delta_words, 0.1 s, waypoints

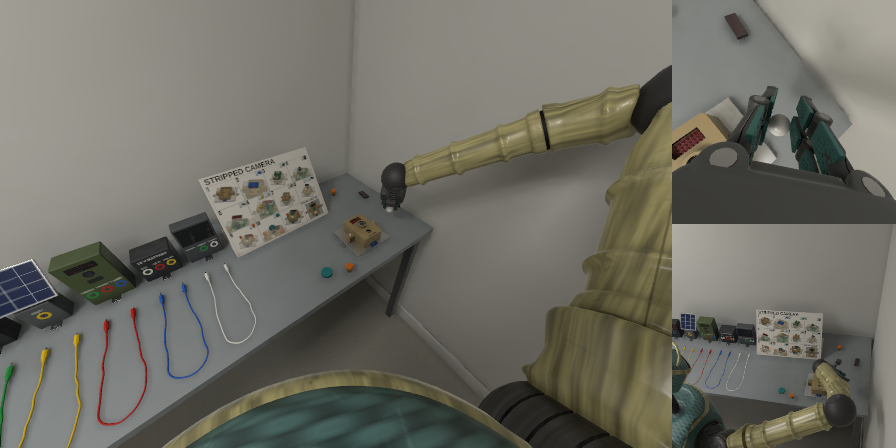R 217 528 714, 17 81 56, 96 -1 -29, 28. Base. Head -14 42. Camera 652, 0 67 74, 100 0 0

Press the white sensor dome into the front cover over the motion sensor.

R left 15 up 1 near 11 ccw 5 close 10 B500500500 E501500
